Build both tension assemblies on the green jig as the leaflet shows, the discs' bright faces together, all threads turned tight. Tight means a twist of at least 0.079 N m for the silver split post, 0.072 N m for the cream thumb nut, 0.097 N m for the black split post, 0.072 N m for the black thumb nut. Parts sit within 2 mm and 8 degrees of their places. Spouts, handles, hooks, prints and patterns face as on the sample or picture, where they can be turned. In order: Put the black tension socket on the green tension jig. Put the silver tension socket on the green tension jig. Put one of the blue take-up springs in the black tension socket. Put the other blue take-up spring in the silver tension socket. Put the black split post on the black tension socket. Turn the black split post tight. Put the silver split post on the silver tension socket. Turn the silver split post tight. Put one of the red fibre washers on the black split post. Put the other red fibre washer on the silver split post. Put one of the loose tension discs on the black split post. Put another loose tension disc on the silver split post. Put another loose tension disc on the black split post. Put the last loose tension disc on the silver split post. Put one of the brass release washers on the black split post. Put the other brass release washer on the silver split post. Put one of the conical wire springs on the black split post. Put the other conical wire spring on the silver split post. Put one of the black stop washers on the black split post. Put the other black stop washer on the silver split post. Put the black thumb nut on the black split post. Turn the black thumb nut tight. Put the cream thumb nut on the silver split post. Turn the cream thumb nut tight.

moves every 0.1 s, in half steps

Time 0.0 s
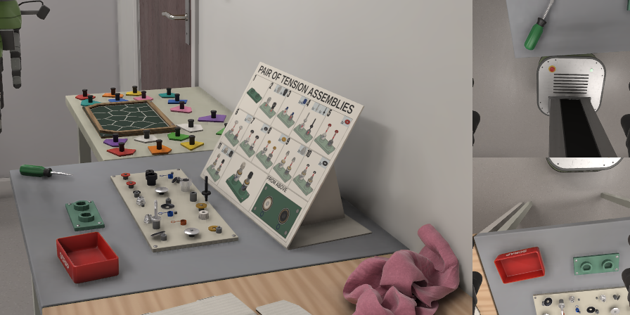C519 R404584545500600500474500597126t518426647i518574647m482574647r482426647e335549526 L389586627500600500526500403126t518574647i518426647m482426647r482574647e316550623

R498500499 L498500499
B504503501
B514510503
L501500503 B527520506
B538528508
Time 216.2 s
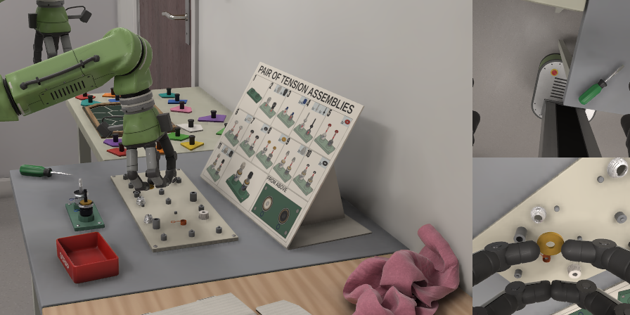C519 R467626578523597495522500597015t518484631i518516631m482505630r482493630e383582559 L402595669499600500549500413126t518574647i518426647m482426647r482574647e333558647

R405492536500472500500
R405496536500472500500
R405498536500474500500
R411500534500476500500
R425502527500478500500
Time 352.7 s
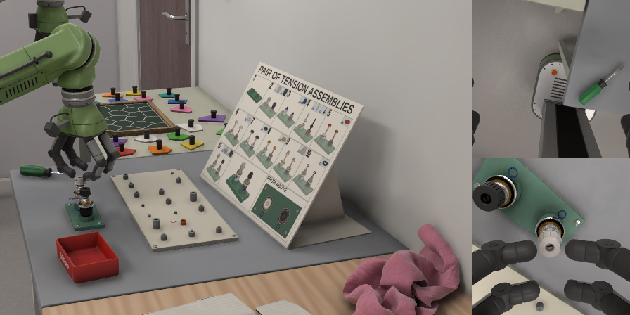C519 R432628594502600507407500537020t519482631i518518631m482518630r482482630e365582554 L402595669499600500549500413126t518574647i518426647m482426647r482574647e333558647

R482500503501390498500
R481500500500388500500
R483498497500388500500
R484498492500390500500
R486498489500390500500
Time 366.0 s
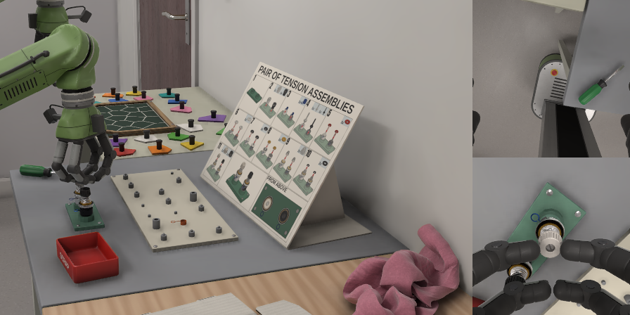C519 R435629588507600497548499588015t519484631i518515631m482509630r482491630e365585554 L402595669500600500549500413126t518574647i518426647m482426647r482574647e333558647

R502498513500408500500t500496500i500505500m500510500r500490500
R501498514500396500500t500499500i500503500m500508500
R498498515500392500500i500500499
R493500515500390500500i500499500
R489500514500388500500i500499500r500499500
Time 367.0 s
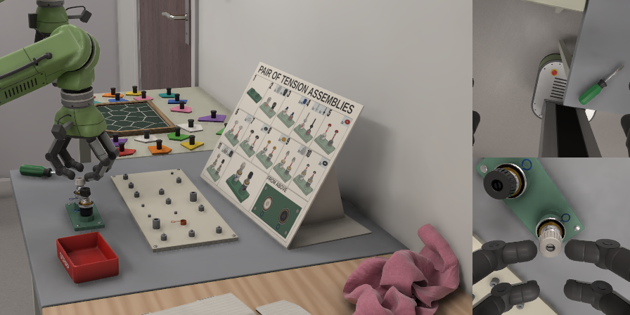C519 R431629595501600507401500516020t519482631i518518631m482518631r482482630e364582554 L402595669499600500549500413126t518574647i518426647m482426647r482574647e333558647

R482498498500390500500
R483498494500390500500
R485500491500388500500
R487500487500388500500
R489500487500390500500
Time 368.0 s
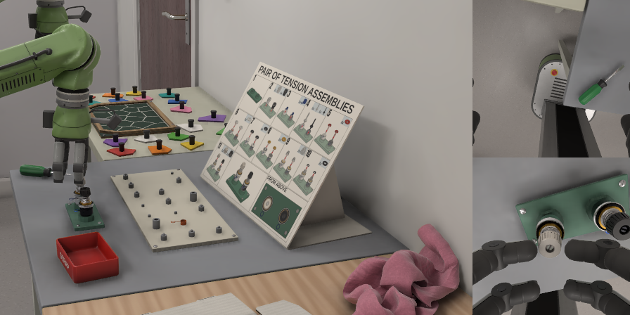C519 R426629589493600499511500401020t519482631i518518631m482517631r482483630e364575553 L402595669499600500549500413126t518574647i518426647m482426647r482574647e333558647

R500498496501470498500
hold
R498500499500498500500
hold
Ri500499500
Rt500505500i500495500m500495500r500505500
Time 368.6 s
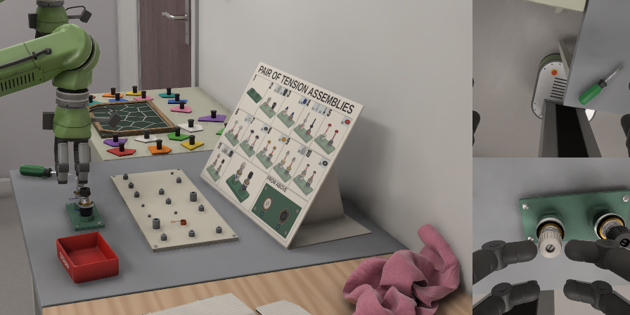C519 R426629589493600498529500404019t519482631i518518631m482517631r482483630e363575553 L402595669499600500549500413126t518574647i518426647m482426647r482574647e333558647

R498500499500502500500
Ri500495500m500495500r500505500
R496498500500502500500t500498500i500499500m500495500r500505500
R496500500500504500500m500495500r500505500
R498500499500504500500i500500499m500495500r500505500
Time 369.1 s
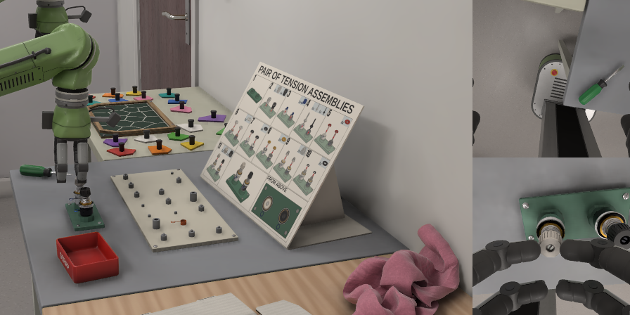C519 R426629589493600498527500404014t519484631i518514631m482510631r482490631e363575553 L402595669500600500549500413126t518574647i518426647m482426647r482574647e333558647

R500500500500506500500m500495500r500505500
R497500501500508500500m500495500r500505500
R496500502500516500500t500504498i500495498m500497498r500503498
R498498503500524500500t500507497i500490496m500493495r500507495
R499498506501546498500t500506498i500493497m500495496r500505496
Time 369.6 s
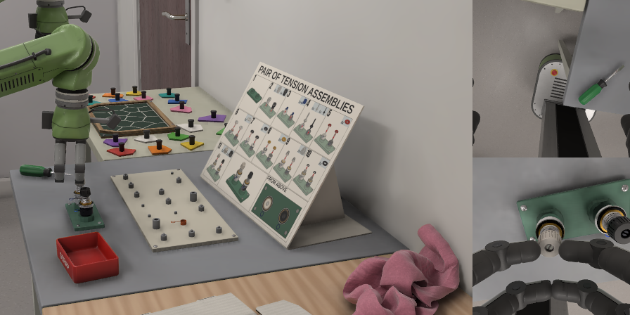C519 R426629589493600499516500401012t519485630i518514630m482506630r482494630e363575553 L402595669500600500549500413126t518574647i518426647m482426647r482574647e333558647

R498500511501574498500
R501500514500594500500i500492496
R503500514500606500500i500491496m500494497r500505497
R508500514500612500500t500506497i500490495m500494496r500506496
R509500512500612500500
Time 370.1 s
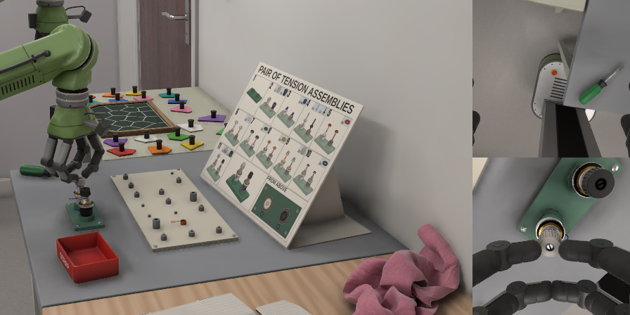C519 R427629592494600504446500416012t519486631i518514631m482506630r482494630e364579553 L402595669500600500549500413126t518574647i518426647m482426647r482574647e333558647

R511500509500612500500t500507496i500489494m500492495r500508495
R515500507500614500500
R514500504500614500500
R514500499500614500500i500488493m500491495
R514500497500608500500
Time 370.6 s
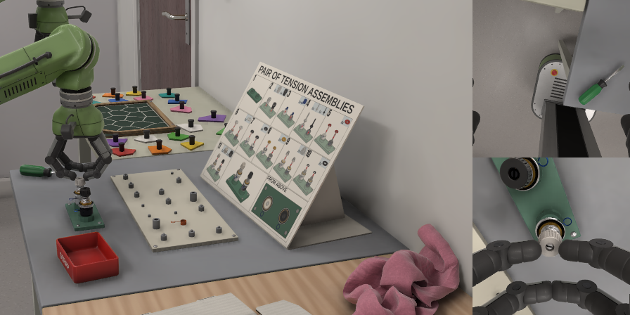C519 R430629595500600507400500502012t519486631i518514631m482506630r482494629e364582554 L402595669500600500549500413126t518574647i518426647m482426647r482574647e333558647

R513500494500602500500
R509500494501582498500
R506500494501556498500
R502500497500532500500
hold
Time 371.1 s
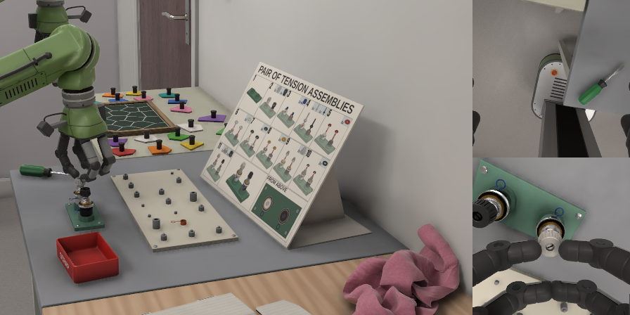C519 R434629593505600505427500569012t519486631i518514631m482506630r482494629e365583554 L402595669500600500549500413126t518574647i518426647m482426647r482574647e333558647

hold
hold
R498500499502504501500t499511494i500483490m500486491r500514491
R498500499502508501500t499514491i500479486m500483487r500517488
R499500497501514498500i500478485m500482487r500518487
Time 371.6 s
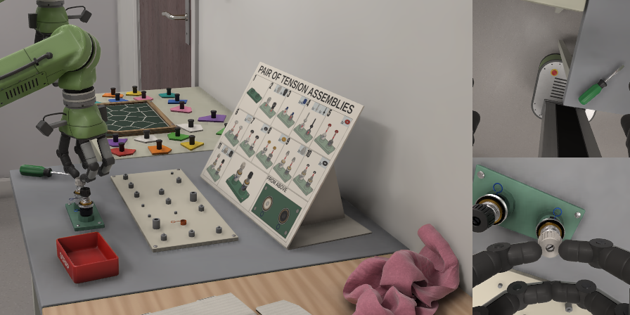C519 R434629593505600505431500572012t518486631i518514631m482505629r482495629e365583554 L402595669500600500549500413126t518574647i518426647m482426647r482574647e333558647

R499500497501518498500t501515491i500477485m500481487r500518487
R501500498500522500500
R502500497500526500500
R500500496500528500500
R500500496500530500500
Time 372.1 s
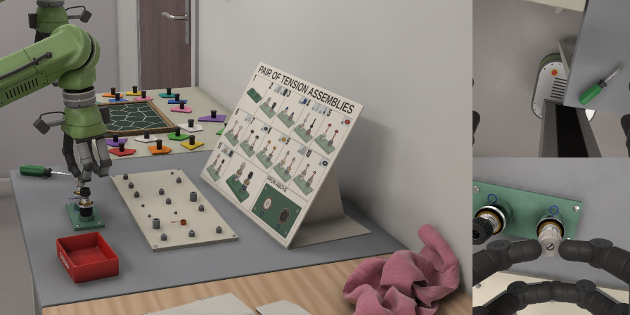C519 R434629593506600504446500584012t519486631i518514631m482505629r482495629e365584554 L402595669499600500549500413126t518574647i518426647m482426647r482574647e333558647

R500502493500546500500
R502502489500566500500
R499500486500584500500
R498500485500594500500
R497502486501590498500
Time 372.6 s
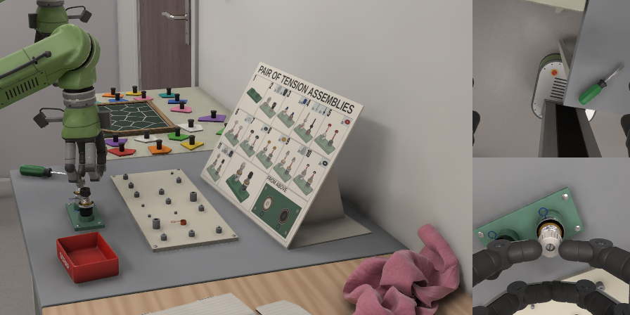C519 R435629590507600499513500599011t519486631i518514631m482505629r482495629e365584554 L402595669499600500549500413126t518574647i518426647m482426647r482574647e333558647

R496502488501580498500
R496500491500558500500
R497502493500536500500
R498502496500518500500
hold
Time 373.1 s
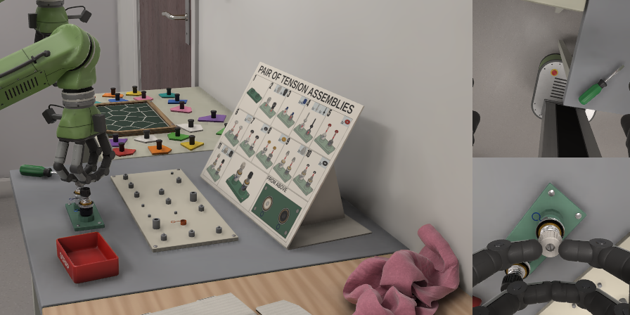C519 R435629588506600497549500587011t519486631i518514631m482505629r482495629e365585554 L402595669500600500549500413126t518574647i518426647m482426647r482574647e333558647

hold
R498502499498510499500
R497502498498518499500
R498502496500524500500
R498502496500522500500
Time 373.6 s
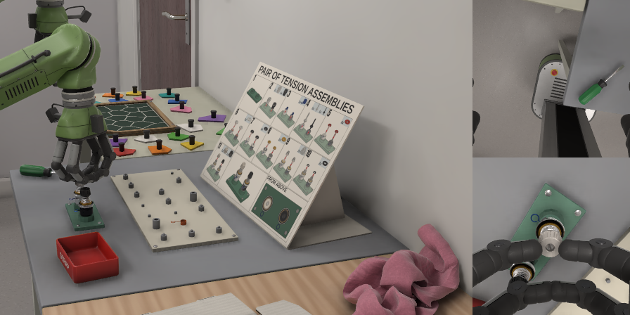C519 R434629587506600496560500580011t519486631i518514631m482505629r482495629e365585554 L402595668500600500549500413126t518574647i518426647m482426647r482574647e333558647

R497502498500514500500t499515491i500476483
hold
hold
hold
R498500499
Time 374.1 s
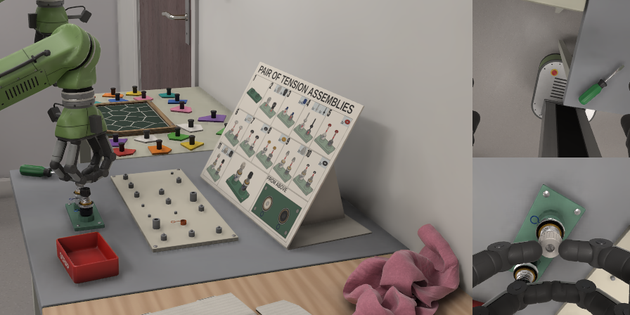C519 R434629587505600496563500578011t518486631i518514631m482505629r482495629e365585554 L402595669500600500549500413126t518574647i518426647m482426647r482574647e333558647

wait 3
R498500499500500500500
hold
Rm500482487
Rm500483487r500517487
Rt500511494i500482489m500488491r500512492
R498500499501498498500t500503498i500494497m500498498r500502498
R500502500499494497500t500499500i500501500m500503500r500497500
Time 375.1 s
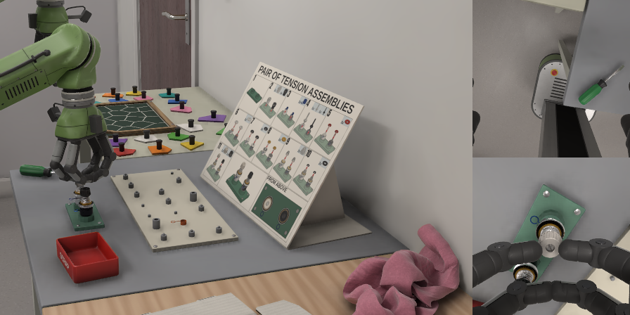C519 R434629587505600496562500578011t518486631i518514631m482506629r482494629e365585554 L402595669499600500549500413126t518574647i518426647m482426647r482574647e333558647

R502502501499484497500t500498500m500504500r500496500
R501502503500470500500t500497500i500503500m500504500r500496500
R501500506500448500500t500497500i500504500m500503500r500497500
R504500509500426500500t500495500i500507500m500508501r500492501
R502498513500408500500t500498500i500504500m500509501r500491501
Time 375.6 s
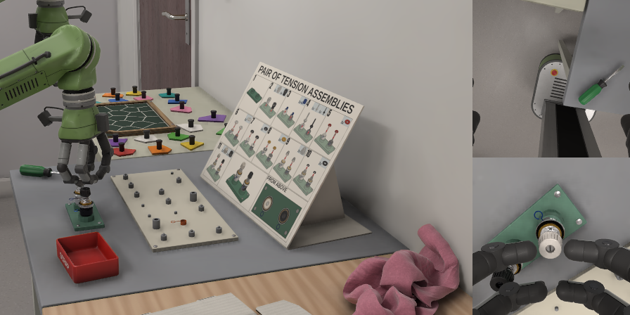C519 R435629589507600498522500598022t518481631i518519631m482513630r482487629e365585554 L402595669499600500549500413126t518574647i518426647m482426647r482574647e333558647

R498498515500398500500i500501500
R496498514501396498500t500501500i500498500r500496501
R494498513501396498500t500501500
R490498513500396500500
R488498512500394500500
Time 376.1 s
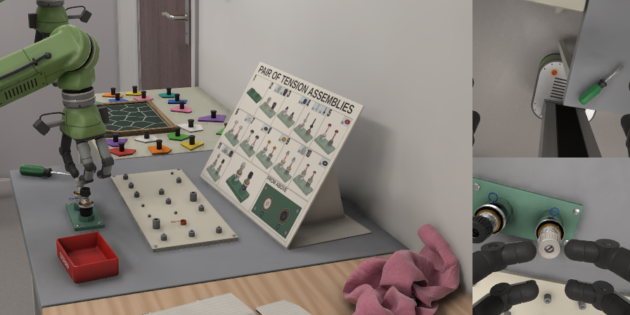C519 R434629593505600505434500575020t518482631i518518631m482519630r482481631e365584554 L402595669499600500549500413126t518574647i518426647m482426647r482574647e333558647

R488500509500394500500m500499500r500501500
R486500508500396500500
R485498505500404500500
R485498502500416500500
R488500500500440500500
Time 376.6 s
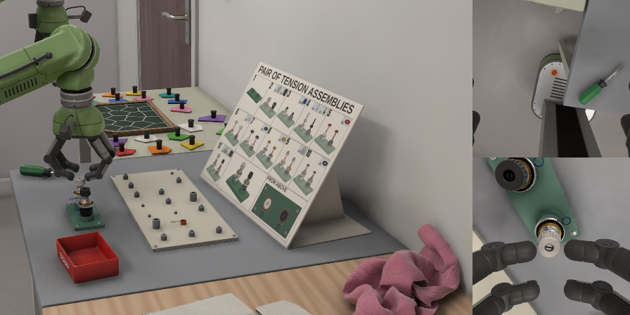C519 R431629595500600507400500507020t518482631i518518631m482518630r482482630e364582554 L402595669499600500549500413126t518574647i518426647m482426647r482574647e333558647

R494500499501462498500
hold
R497498498500496500500
hold
hold
Rt500503500i500496500m500497500r500503500
